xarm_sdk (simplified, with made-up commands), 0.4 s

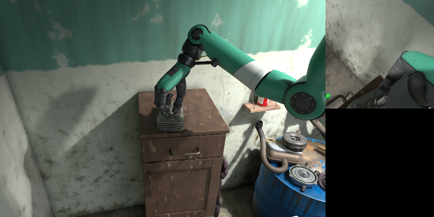R 407 342 856, 1 0 -100, -25 97 0, 6, tips 22 39 154, 23 77 155, 9 54 93. Camera -306 542 1297, 84 -20 -50, -24 -97 0
arm.set_servo_cartesian([406.7, 342.4, 856.5, -179.8, 0.7, -165.4])
arm.set_gripper_position(45)
arm.move_thumb(21.6, 39.0, 153.7)
arm.move_index(23.5, 77.2, 154.8)
arm.move_middle(8.8, 54.1, 92.7)

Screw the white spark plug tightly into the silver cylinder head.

arm.set_servo_cartesian([406.9, 342.4, 858.3, -180.0, 0.0, -154.2])
arm.set_gripper_position(0)
arm.move_thumb(22.0, 49.6, 150.8)
arm.move_index(25.0, 68.2, 152.2)
arm.move_middle(8.8, 54.1, 91.8)
